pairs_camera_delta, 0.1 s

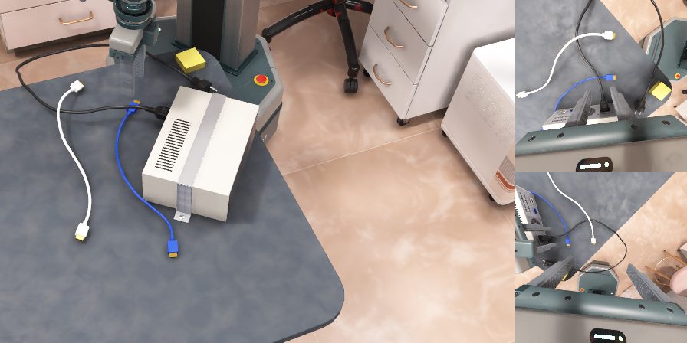R -392 -374 1479, -10 60 79, -86 -45 23, 128. L -251 -183 1531, -13 60 79, 24 -76 61, 46. Camera 1254, 10 -60 -79

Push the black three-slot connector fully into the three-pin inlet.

done
